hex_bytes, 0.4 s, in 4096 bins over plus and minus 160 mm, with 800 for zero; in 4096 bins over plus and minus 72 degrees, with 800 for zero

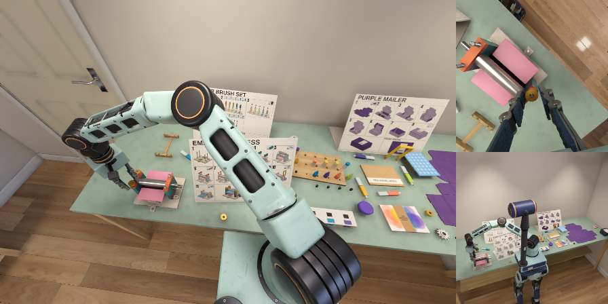R -395 621 316, 0 100 0, -61 0 -79, 32. Base. Head 6 53. Camera 755, 0 80 60, 100 0 0

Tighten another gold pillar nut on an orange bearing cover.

7FD7FC7FB7FF801B6BE81800800800800800
